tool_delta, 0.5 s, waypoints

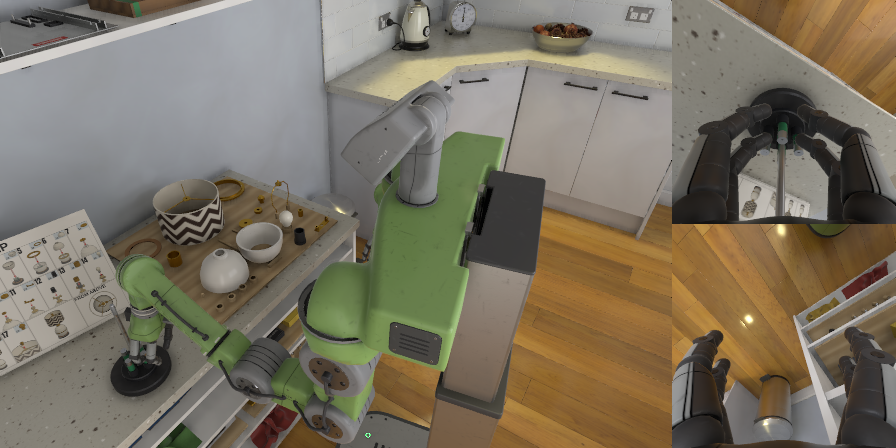R 145 1066 1202, 0 100 -1, -92 0 -38, 126, tips 18 -74 147, 18 74 147, -18 74 147, -18 -74 147. L -447 881 675, -16 99 2, -13 0 -99, 27, tips 18 22 147, 18 -21 146, -18 -22 147, -18 21 146. Base. Camera 1734, -2 61 79, 100 3 0

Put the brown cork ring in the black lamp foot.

R500500500i500500500m500500500r500500500 L543515490500501500501t500500500i500499500m500499500r500500500
